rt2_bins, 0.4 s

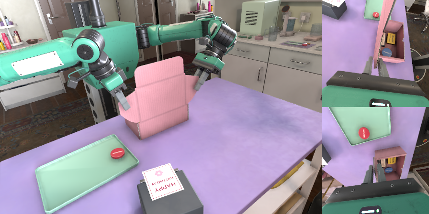R 606 -214 961, 5 30 -95, -99 16 -1, 13. L 650 66 940, -10 -63 -77, -99 15 1, 18. Base. Camera 1146 -479 1276, -69 52 -49, 64 77 -8

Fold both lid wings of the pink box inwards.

0 128 128 126 128 128 128 254 128 127 127 128 128 128 255 128 128 128
